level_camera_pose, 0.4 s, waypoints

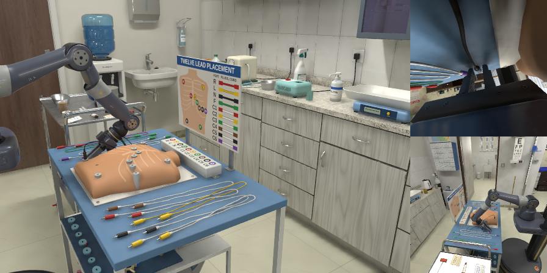R -483 548 1343, -72 61 -32, 41 0 -91, 21. Base. Camera 563, 0 32 95, 100 1 0
R379637586428561468541500409021 B500500500

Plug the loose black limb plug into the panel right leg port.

R379637586428561468541500409000
